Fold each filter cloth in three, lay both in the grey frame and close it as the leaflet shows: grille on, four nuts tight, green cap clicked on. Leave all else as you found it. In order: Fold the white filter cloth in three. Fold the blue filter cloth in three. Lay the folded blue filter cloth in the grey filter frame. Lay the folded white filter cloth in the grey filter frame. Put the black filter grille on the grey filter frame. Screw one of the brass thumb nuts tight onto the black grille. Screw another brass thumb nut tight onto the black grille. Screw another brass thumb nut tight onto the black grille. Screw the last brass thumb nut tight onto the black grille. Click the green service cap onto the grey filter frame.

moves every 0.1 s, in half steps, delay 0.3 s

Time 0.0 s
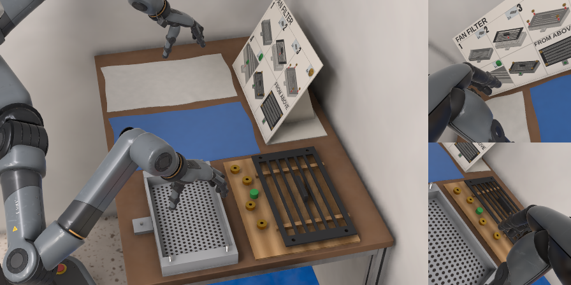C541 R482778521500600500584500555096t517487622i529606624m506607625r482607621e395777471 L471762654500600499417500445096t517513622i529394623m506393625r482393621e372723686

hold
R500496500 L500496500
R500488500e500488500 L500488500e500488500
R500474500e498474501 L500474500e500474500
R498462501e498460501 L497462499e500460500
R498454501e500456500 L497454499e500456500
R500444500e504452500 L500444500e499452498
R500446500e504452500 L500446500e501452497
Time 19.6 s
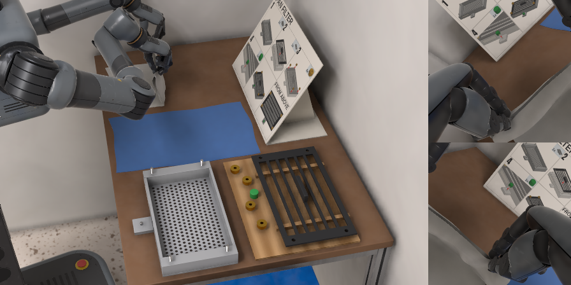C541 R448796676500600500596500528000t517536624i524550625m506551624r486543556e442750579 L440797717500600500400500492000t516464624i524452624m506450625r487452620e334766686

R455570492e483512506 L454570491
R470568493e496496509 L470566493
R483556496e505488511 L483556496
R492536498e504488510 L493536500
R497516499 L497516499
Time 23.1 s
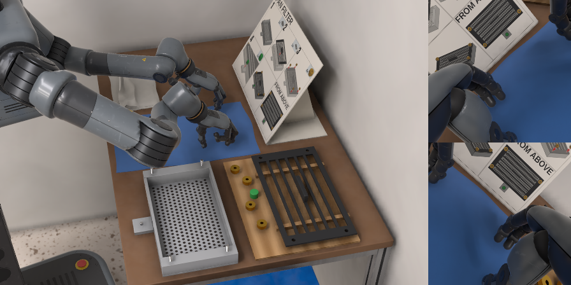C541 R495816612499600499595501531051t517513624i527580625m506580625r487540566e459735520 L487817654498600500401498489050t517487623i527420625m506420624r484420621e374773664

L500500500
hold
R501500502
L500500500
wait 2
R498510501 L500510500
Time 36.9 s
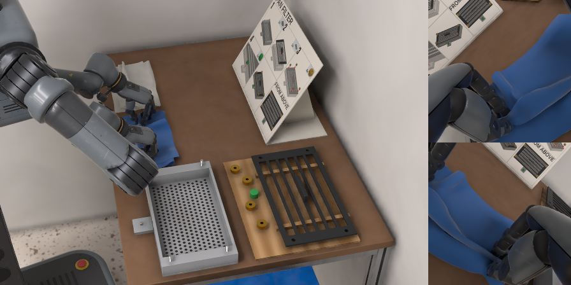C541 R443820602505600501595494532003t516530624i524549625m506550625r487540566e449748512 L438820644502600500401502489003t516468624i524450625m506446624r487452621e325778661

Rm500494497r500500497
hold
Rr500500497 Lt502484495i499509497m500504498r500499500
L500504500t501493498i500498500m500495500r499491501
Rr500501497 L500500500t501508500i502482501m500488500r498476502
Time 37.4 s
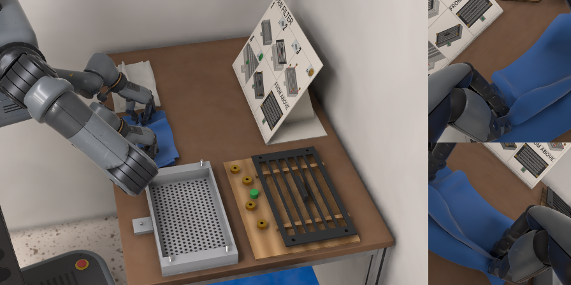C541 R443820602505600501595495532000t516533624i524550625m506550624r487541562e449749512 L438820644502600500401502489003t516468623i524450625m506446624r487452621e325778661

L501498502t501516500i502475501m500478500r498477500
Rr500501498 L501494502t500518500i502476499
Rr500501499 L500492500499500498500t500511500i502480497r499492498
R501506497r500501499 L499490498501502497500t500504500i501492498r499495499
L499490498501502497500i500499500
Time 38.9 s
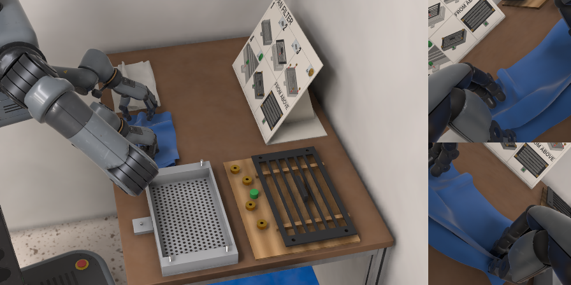C541 R443820602505600501595495532000t516534624i524551625m506551624r486542556e449749512 L435816644504600500401504489044t517483623i526423625m506423624r485423621e322777661

L506510501
L510522501
L510528501
L506528501
L503522501
L500518500500500500500
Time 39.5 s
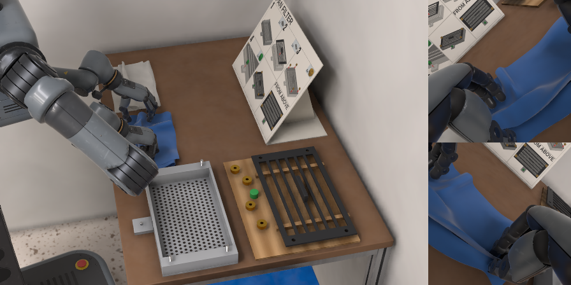C541 R443820602505600501595495532000t516534624i524551625m506551624r486542556e449749512 L436818644504600500401504489044t517483623i526423625m506423624r485423621e322777660

L498514501
L499512503
Lt501499501
Lm500499500
hold
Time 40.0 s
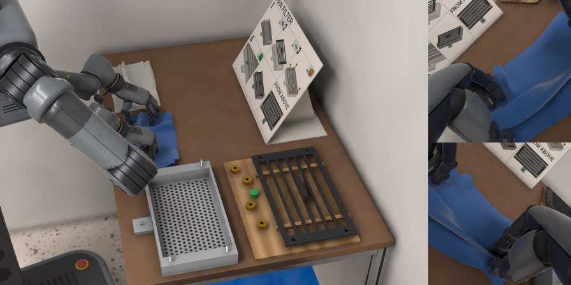C541 R443820602506600502595494532000t516534624i524551625m506551624r486542556e448749512 L436820644504600500401504489044t516484623i526423625m506423624r485423621e323777660

hold
L501512502t501496500i500504500m500504500r500504500
L501510502501500497500t500495500i500505500r500505500
L504508502m500505500r500505500
Lt500494500i500504500m500505500r500505500
L507508503i500504500m500505500r500505500
L507508503t501495500i500504500m500505500r500505500
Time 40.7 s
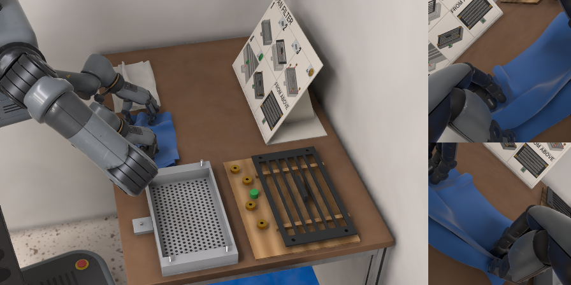C541 R443820602505600501595494532000t516534624i524551625m506551624r486542556e448749512 L436820644505600500401505489040t516483624i526427625m506426624r485427621e323777660

L507508503t501494500i500504500m500505500r500505500
L506508501t501494500i500504500m500505500r500505500
L506508501t501494500i500504500m500505500r500505500
L507508503t501494500i500505500m500505500r500505500
L507508503t500493499i500505500m500505500r500505500
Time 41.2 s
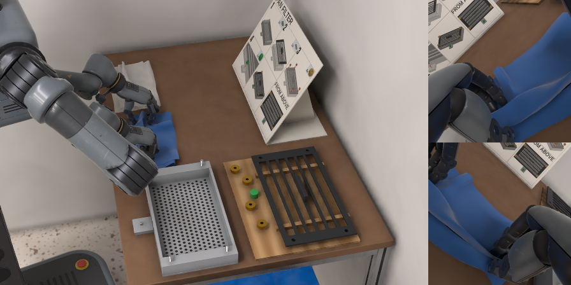C541 R443820602505600501595494532000t516534624i524551625m506551624r486542556e449749512 L438820644505600501401505489028t516478624i525433625m506434624r486435621e324778660

L507508503t500493499i500505500m500505500r500505500
L506508501t500494500i500505500m500505500r500505500
L506506501i500505500m500505500r500505500
L506508501t500496500i499505500m500505500r500505500
L504508502t500495500i499506500m500505500r500505500
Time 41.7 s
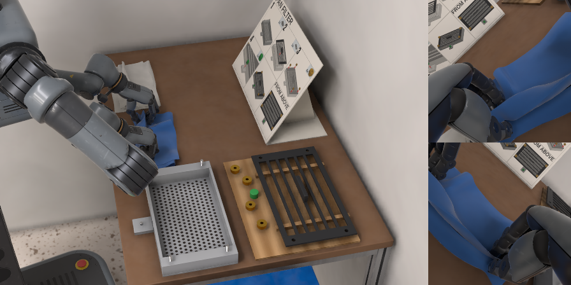C541 R443820602505600501595494532000t516534624i524551625m506551624r486542556e449749512 L439820645505600500401505489014t517471623i525440625m506441625r486442621e325778660

L504508502t500495500i499506500m500505500r500506500
Lt500494500i499506500m500505500
Lt500498500i499506499m500506500
L499510503t501490498i499506498m500503499
Lt502483495i499509497m500505498
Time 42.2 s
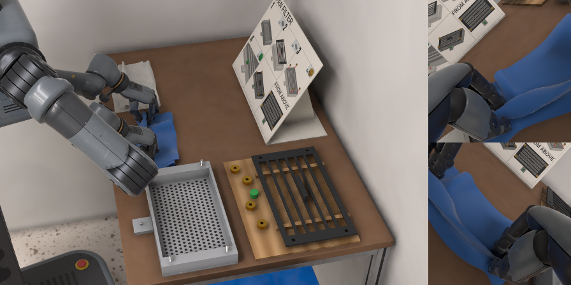C541 R443820602505600501595494532000t516534624i524551625m506551624r486542556e449749512 L441820645506600500401506489003t516467624i524447626m506448625r487450621e326778660

Lt502477492i499512495m500506496
hold
Lm500506497
Lt503479493
hold
R506490501 L504494502
R511466507 L512470500
R525444513 L526446500
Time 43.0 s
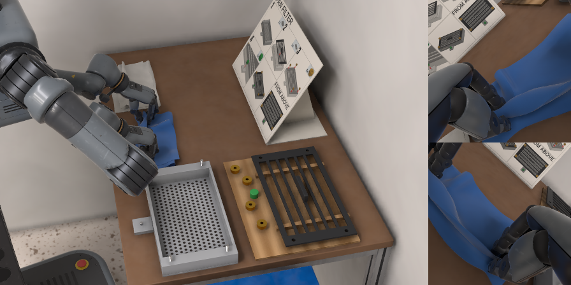C541 R443820602505600501595494532000t516534624i524551625m506551624r486542556e448749512 L441820645506600500401506489001t516466624i524449625m506449625r487452621e326778660

R538430512e522462498 L539430502i499511496
R549424510e526452496 L548424505
R557424509e522450493 L556422507
R563428506e518448487 L556426503
R566430499e514442482 L553430495
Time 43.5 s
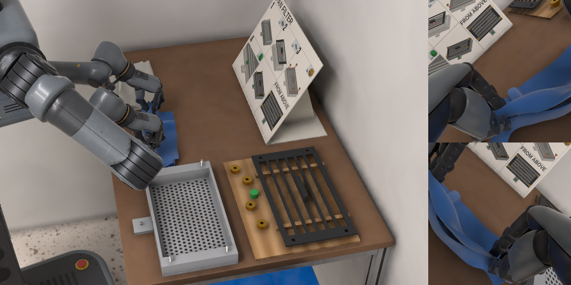C541 R450808605505600501595495531000t516534624i524551625m506551624r486542556e451744512 L447808645506600500401506489000t516466624i524449625m506448626r487452621e333779662

R566434492 L548436489
R564440486 L543440485
R557448486 L538448486
R549458488 L532460487
R532474494 L519476493
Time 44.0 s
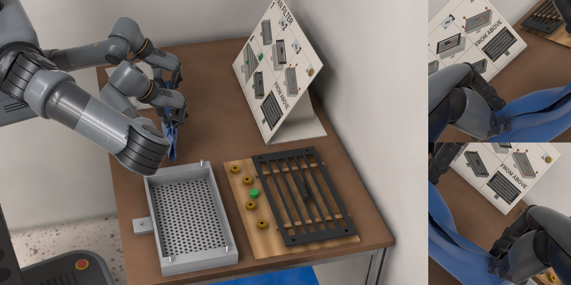C541 R467789605505600501595495531000t516534624i524551625m506551624r486542556e456729508 L461789644505600500401505489000t516466624i524450625m506448626r487452621e353779663

R513488499 L507490496
hold
hold
hold
L500500500
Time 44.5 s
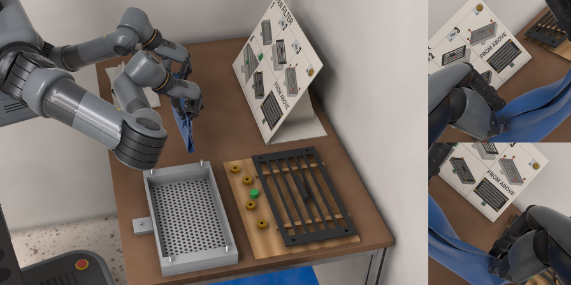C541 R476781602505600501595495531000t516534624i524551625m506551624r486542556e456721503 L467782642505600500401505489000t516466624i524450625m506448626r487452621e364777662

hold
R499502498
hold
L500500500501500502500
L500500500
hold
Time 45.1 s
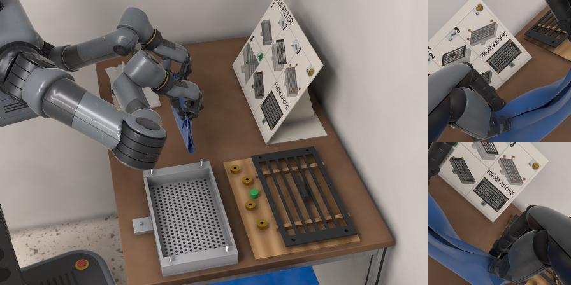C541 R476781602505600501595495531000t516534624i524551625m506551624r486542556e455721503 L467782642505600500401505489000t516466624i524450625m506448626r487452621e364777662

R502500492 L502500492
R508500467 L508500467
R514498439 L514498439e529490501
R521498416 L520496415e544482510
R521498412 L521498412e553476514
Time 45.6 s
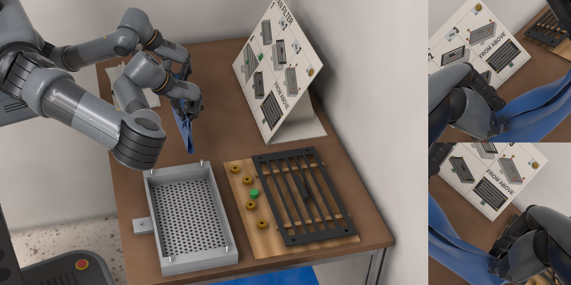C541 R476781601505600501595495531000t516534624i524551625m506551624r486542556e455720503 L467782641504600500401504489000t516466624i524450625m506448626r487452621e365777662

R517498426 L517498426e551474513
R515498444e450480458 L514500442e542476511
R513498452e450502461 L512500450499500498500e539476509
R514500439e434516454 L515498441e548470505
R519498420500502500500e441440469 L519498420e564456500
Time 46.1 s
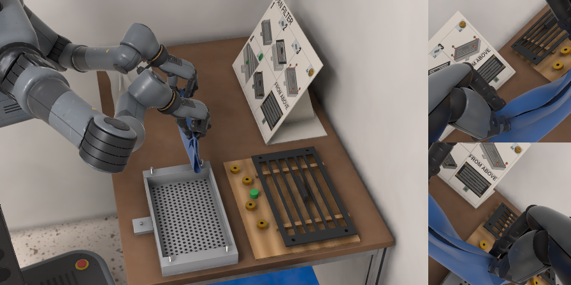C541 R481780580505600502595494531000t516534624i524551625m506551624r486542556e443707487 L472781620504600501401504490000t516466624i524450625m506448626r487452621e377772664

R524500395e446362493 L523498404e577444492
R526496397 L524498403e574448471
R526496402 L526498406e558466445
R524500403 L525496404e545476428
R529502402 L526500402499500498500e544468430
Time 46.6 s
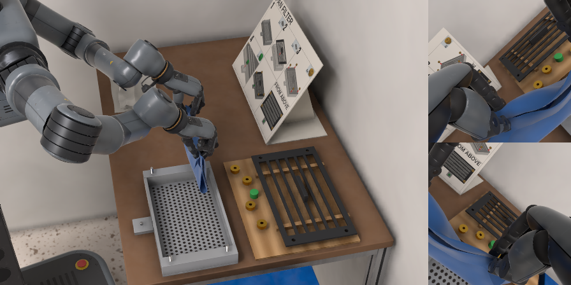C541 R486780560505600501595495531000t516534624i524551625m506551624r486542556e429693479 L478781599505600501401505490000t516466624i524450625m506448626r487452621e392762664

R530508404502500499500 L530508404e551446442
R528528417 L529528418500500496500e548438456
R520558441 L523556443e534448472
R498578463 L501576467e523464488
R470582481 L471582483e515476505
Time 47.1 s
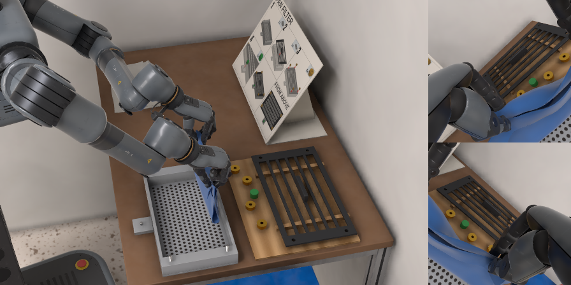C541 R494781534506600502595494531000t516534624i524551625m506551624r486542556e419675483 L485782573505600501401505489000t516466624i524450625m506448626r487452621e407750648

R443574488 L443576491e508484514
R426566487501500497500 L425568490e497502511
R421558483 L423562489e487522506
R424556484 L424558488e482532502
R445554487 L443554491e483530499
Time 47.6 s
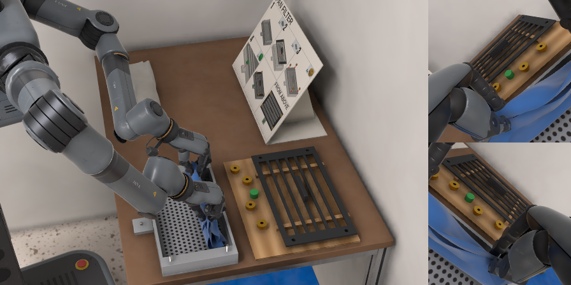C541 R488801526506600502595494531000t516534624i524551625m506551624r486542556e422685479 L479802565507600501401507490000t516466624i524450625m506448626r487452621e413741645

R476550491 L473550498e487522494
R498536497499500503500 L495536503
R502516499 L502518503
hold
R502502499 L502508503
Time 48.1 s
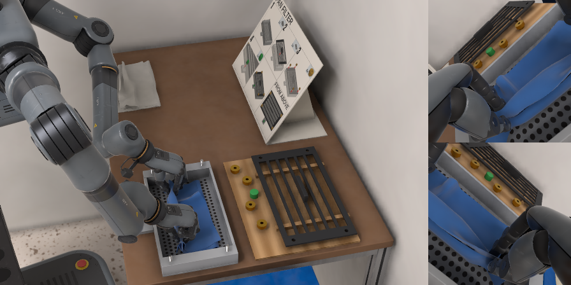C541 R474816522507600502595493531000t516534624i524551625m506551624r486542556e425692477 L465816563507600501401507489000t516466624i524450625m506448626r487452621e409747645

hold
hold
R502500499499500498500t502516495i499492497m500495497r500500501 Lt503482494i499508497m500505497r500498500
Rt501506498i500503500m500505499r500499504 Lt502493497i500497500m500496499r499492500
R502502499500500500500t501493499i501515500m500515500r500500507 Lt501506499i501485500m500488500r498482500
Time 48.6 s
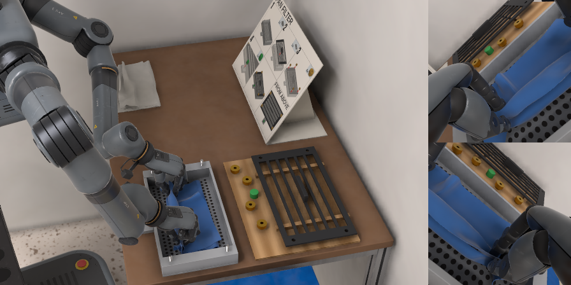C541 R474817522506600502595494531000t516534624i524551625m506551624r486542556e425694477 L465817563507600500401507490000t516466624i524450625m506448626r487452621e409748645

R503502501t501489500i502518500m500517501r500498508 Lt501511499i502481500m500484499r498478501
Rt500487501i502516500m500514501r500499506 Lt500513500i502481498m500486499r499486500
Rt500493500i501508499m500506500 Lt500511500i501490499
Ri500502500 Lt500507500i500497500m500497500
Lt500502500
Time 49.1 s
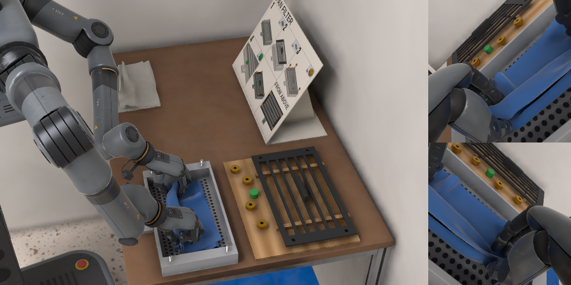C541 R474817522506600502595493531022t517528623i525566625m506566625r487541564e425694477 L465818563506600501401507490020t517472623i525436625m506435625r486432622e409748645

L500500500t500498500
L500504500t500497500
R498502501 L500506500t500497500
R496504500 L497506499
R494504499 L494506499i500501500r500502500
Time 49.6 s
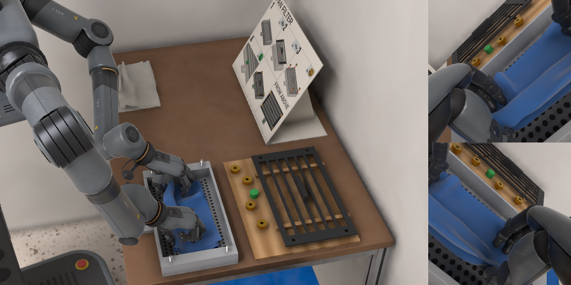C541 R474817522507600502595493531030t517524623i526570625m506570624r487541566e425694477 L465818563507600501401507489033t517479623i526430625m506430624r485430621e409748645

R494504499 L493508500t500496500i500503500m500501500r500506500
R494506499 L493508500t501493499i500505499m500503500
R494506499 L494506499t501494499i500505499
R496506498 L496506500t501497500r500503500
R496506498 L496506500t501500500i500501500
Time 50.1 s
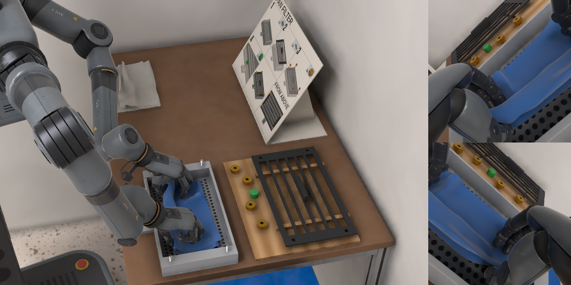C541 R473818522507600502595493531030t517524623i526570625m506570624r487541566e426694477 L464819563507600500401507489026t517473623i525431625m506430624r486433621e408749644

R496506498 L494506499m500501500r500502500
R494506499 L494506499t500502501
L494506499t500503501
Rt500499501 Lt500504501r500501500
hold
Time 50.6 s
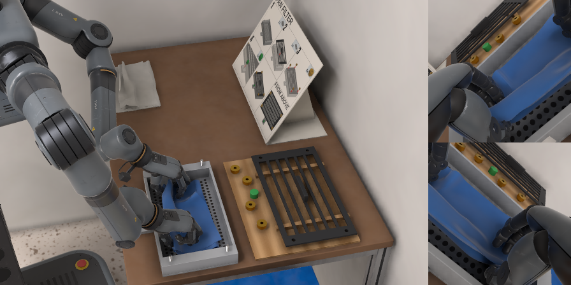C541 R472819522507600502595493531030t517524623i526570625m506570624r487541566e426695477 L463819563507600501401507489020t517469622i525434624m506432624r486438621e408749645

Ri500500499
hold
Rt500497501
R497500499t500493500i500504500m500504500 L496500498t500506501i500499500
R500480500t500485500i501509500m500511500 L499482498t500509502i500495501m500497501r499494500
R507462500500500500500t500484500i501509501m500512501 L507466500t500513501i501490500m500491500r499490500
R526464505499500503500t500493500m500506500 L523468507500500504500t500513501i501488500m500488500r499485500
R539482509499500506500t500500499 L537484510500498507500i501491500
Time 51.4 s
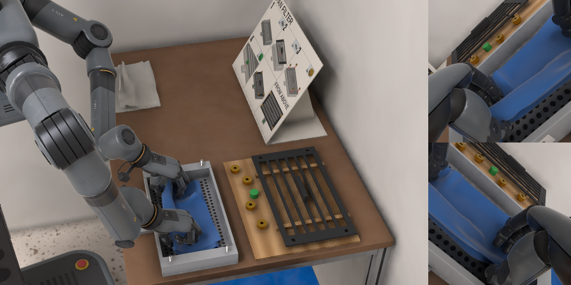C541 R472819522506600502595493531031t517524624i526571624m506571624r487541566e426695477 L462819563507600501401507489020t517470622i525434624m506432624r486439621e408749645

R540504508499500506500t500503500m500499500 L536504508500498507500t500505500r499491500
R526516505500498504500m500499500 L524516504
R513510502 L511510503
hold
R497498499 L497498499
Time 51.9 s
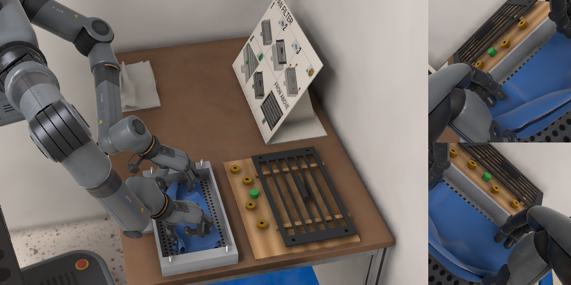C541 R478813523503600501595497531052t517512623i527580625m506581625r487541566e425692478 L468814564503600501401503489049t517486624i527421625m506420625r485422621e410747645

hold
hold
hold
hold
R498500501 L498500501
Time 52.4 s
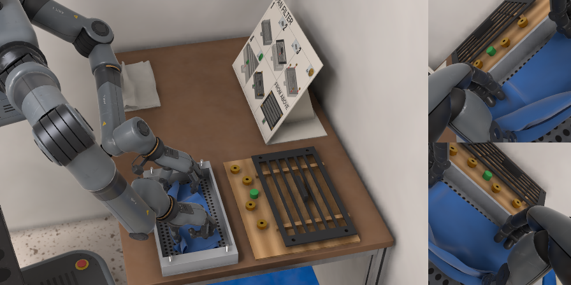C541 R479815523503600501595497532050t517513624i527580625m506580625r487541566e426693478 L470815564502600501401502489049t517486624i527420625m506420625r484420621e409747644

R498508501 L498508501
R498518501 L500518500
R500522500 L500522500
R502520499 L500522504t499501500
R502512499 L501506502
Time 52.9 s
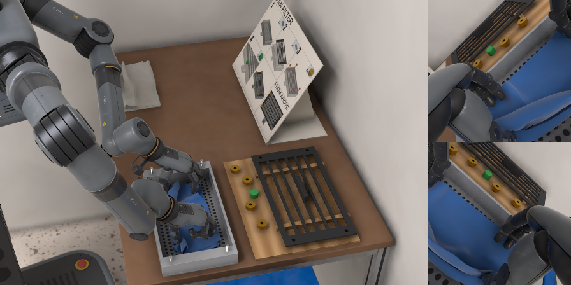C541 R480815523503600501595497532050t517513624i527580625m506580625r487541566e426694478 L470816564502600501401502489049t517486624i527420625m506420625r484420621e409748644

R498506501
R500504500
L503506501
hold
hold
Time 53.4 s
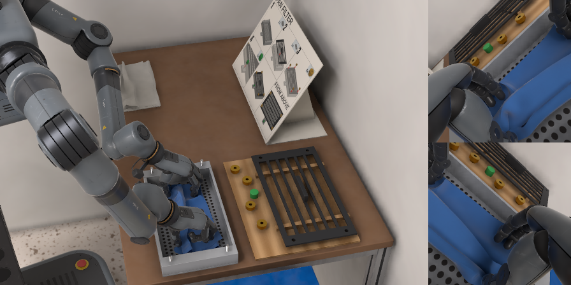C541 R480818523502600501595498532050t517514624i527580625m506580625r487541566e427696478 L470819564502600500401502489050t517487624i527420625m506420625r484420621e408749643

Rt500498500i500502500m500502500 L501506502t499502500i500498500m500498500r500498500
R498506501498500501500t500491500i501507500m500507500 L501506502499500503500t499508500i501491500m500491500r499493500
Rt500484500i501513500m500513500 L498506501t499516500i502484500m500484500r499488500
R496506500498502501500t500476499i501515500m500516500 L498506501t500522499i502477499m500477499r499485500
Rt500477497m500514499 Lt501514499i502479497m500479498r499489500
R499504498500500500500t500485497m500511500 L501506502t501503500i501485497m500484499
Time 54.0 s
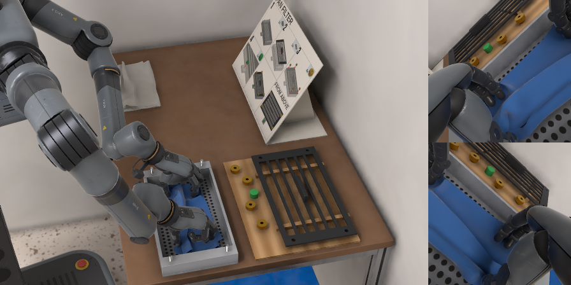C541 R480818523502600501595498532053t517513624i527582625m506582625r487541566e427696478 L470819564502600500401502489053t517489624i527419625m506418624r484417621e408749643

R499504498t500501500m500509500 L500504500i501493498m500492499
R497504499t500507502 L497504499t500497501i500499500m500498500
R497506499t500508502 Lt500497500i499508502m500501500
Rt500505501 L497504499i499510502m500504501
R500504500 L497506499t500498500i499508502m500506502
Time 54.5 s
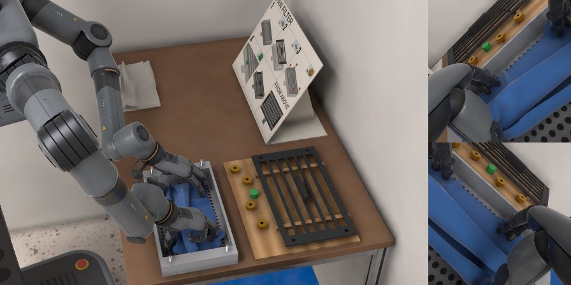C541 R479819523502600500595498531095t517487622i528597625m506598624r487541566e427696478 L469819564502600500401502489096t517507623i529392622m506393623r483402621e408749643

R498506501i500501499 Li499506501m500508501
R497506499t500504501i500499500m500497501 L496508500i499505501m500509501
Rt500509502i500496501m500494501r500500497 Lt500495501m500503501r500503500
Rt500510501i500495501m500493500 L497508499t501490501i499506501m500503501
Rr500500497 Lt501489501i499507501m500504501r500503500
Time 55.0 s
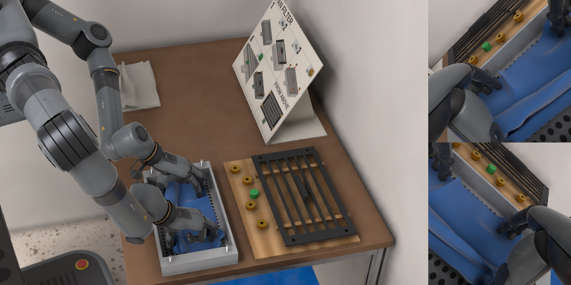C541 R478819523502600500595498531087t517496624i528598625m506601624r487541566e427696478 L468819564502600500401502489092t516505623i529400624m506394623r483402621e408749643

Rr500500497 Lt501491501i500506501m500504501
Rt500500499m500496501 Lt501493501i500504501r500502500
Rt500498500m500497501r500500497 Lt501496501
Lt500497500i500502500m500503501
Rt500497499r500501499
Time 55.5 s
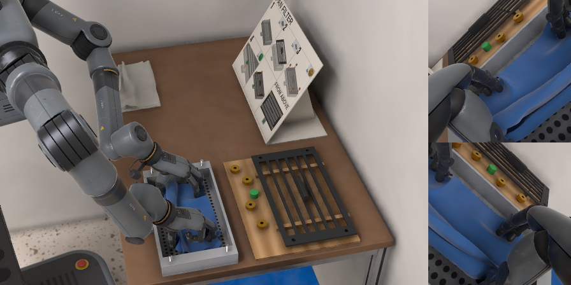C541 R478819523502600500595498531074t517505625i528594626m506597624r487541562e427697478 L468819564502600500401502489085t516502624i528404625m506396624r483405621e408749643

Rt500498499i500500499r500500501 Lt500498500i500501500
Rt500498499m500498500r500500502
Rr500499503 Lr500501500
Rt500494500i500504500m500501500r500500506
Rt500494500m500502501r500499505
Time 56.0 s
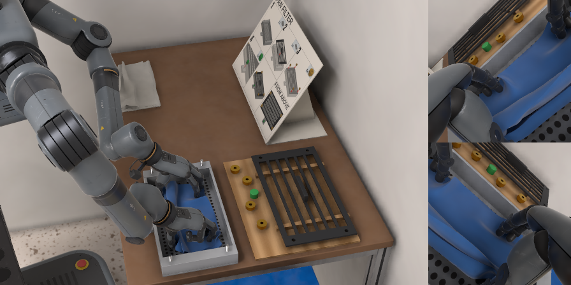C541 R478819523503600500595498531076t517503624i528593625m506597624r487541560e427697478 L468819564502600500401502489085t516502623i528404625m506396624r483407621e408749643

Ri500503500
R499500498t500507500i499492500m500493501r500500501 L498504501t501494501i500503501m500504501
R502492499t500511500i499488500m500488500 L500494500t501488501i500507501m500506501
R502482499t500510500i499489500 L500484500t501483501i499510501m500507501
R500474500t500510500i499489500m500489500 L500474500t500486500i499509500m500506500
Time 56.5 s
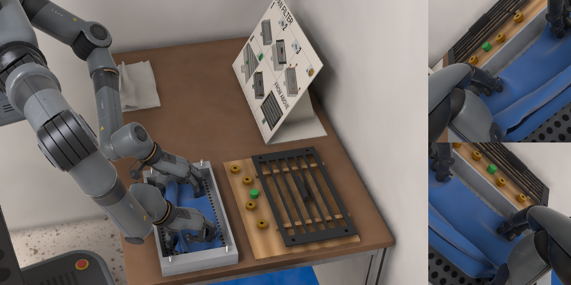C541 R478819523502600500595498531086t517496624i528597625m506598624r487540566e427696478 L468819564502600500401502489085t516502623i528404625m506396624r483407621e408749643

R499470503t500510500i499488500m500488500 L498470501t500489500i500507500m500506500r500503500
R499470503t500509500i499488500m500488500 L498468501t500491498i500507499m500507499r501506500e512482509
R503474501t500509500i499488500m500488500 L504472502t500504499i500498499m500501500r500501500e517472508
R504486500501500502500t500509500i499494500m500493500 L506484501t500501500i500501500m500504500r500505500
R503496501t500510500i500495500m500495500 L503496501t500496500i499506500m500509500r501509500
